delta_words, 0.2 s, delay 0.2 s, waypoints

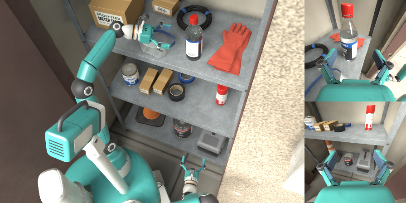R 45 1590 559, 17 12 98, 98 0 -17, 96. L -33 975 888, 97 23 -8, -8 0 -100, 96. Camera 2299, -10 86 50, 99 12 0

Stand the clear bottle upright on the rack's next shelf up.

R right 1 away 1 tipaway 0 L left 16 up 3 near 9 tipleft 1
